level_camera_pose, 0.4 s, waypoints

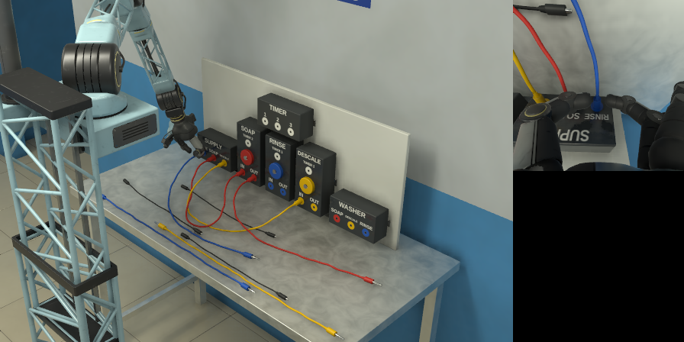R -245 1296 2499, 24 94 24, -71 0 71, 20, tips 0 -23 158, 30 124 157, 0 20 160, -30 124 158. Camera 1382, 0 48 88, 100 0 0
R439824875524594524429500571020t500500500i500500500m500500500r500500500

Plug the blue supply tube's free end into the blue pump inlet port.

R434819870525594524430500571020m500501500r500501500
